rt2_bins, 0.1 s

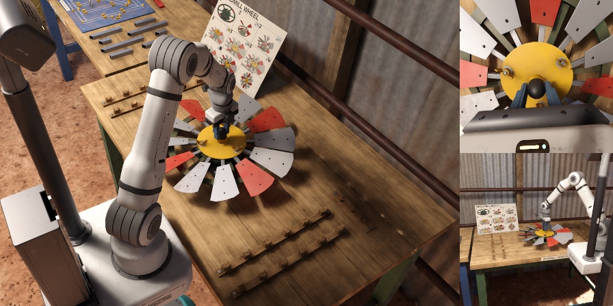R 484 299 114, 0 0 -100, 97 22 0, 35. Base. Camera -79 -660 1202, 36 58 -73, 86 -51 2

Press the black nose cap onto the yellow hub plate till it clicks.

0 128 128 128 128 128 128 255 128 128 128
